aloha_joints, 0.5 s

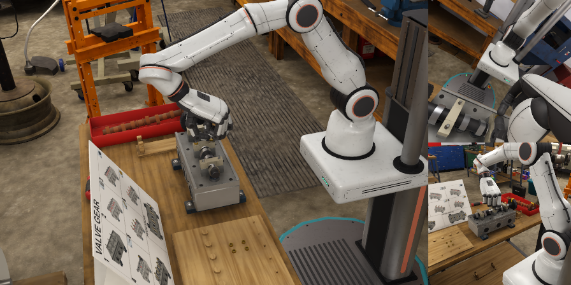R joints 0 26 84 -44 135 141, 516 1 154, 0 -1 -100, -98 18 0, 0, tips 24 54 155, 26 79 157, 9 64 89, -14 61 80, -31 59 73. Torso joints 472. Base. Camera 758 1172 958, -17 -81 -56, -97 24 -5
[0.000, 0.460, 1.467, -0.769, 2.350, 2.452, 0.00, 0.024, 0.054, 0.155, 0.026, 0.079, 0.157, 0.009, 0.064, 0.089, -0.014, 0.061, 0.080, -0.031, 0.059, 0.073, 0.472, 0.000, 0.000, 0.000]

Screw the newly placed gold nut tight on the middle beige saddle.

[0.122, 0.426, 1.520, -0.423, 2.181, 2.919, 0.00, 0.026, 0.062, 0.151, 0.027, 0.072, 0.154, 0.009, 0.063, 0.090, -0.015, 0.061, 0.080, -0.031, 0.059, 0.074, 0.472, 0.000, 0.000, 0.000]
